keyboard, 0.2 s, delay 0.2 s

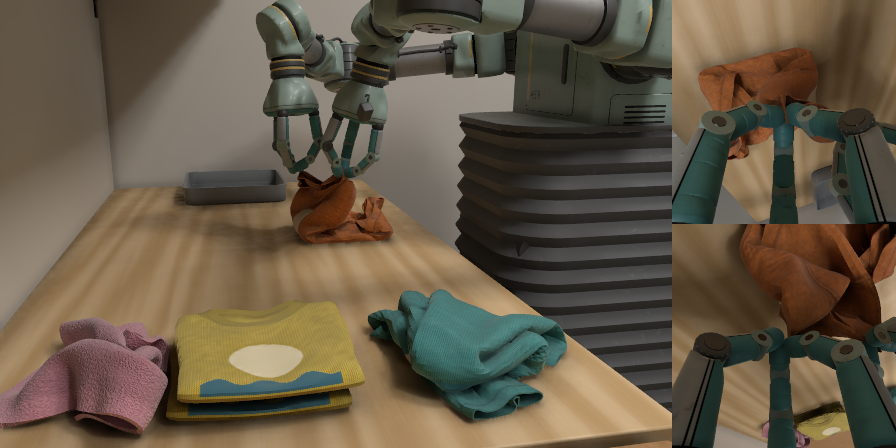R -68 167 1070, 8 99 -13, 65 -15 -74, 0, tips 0 -9 143, 0 6 140, -5 -2 140. L 12 168 1033, -25 97 7, -83 -18 -53, 0, tips 0 9 143, 5 -4 141, -5 -3 141. Base. Camera 289, 0 24 97, 100 0 0

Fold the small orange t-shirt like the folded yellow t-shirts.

R> z2 thumb 0 3 0 index -3 -1 0 middle 2 -1 -1 L> z23
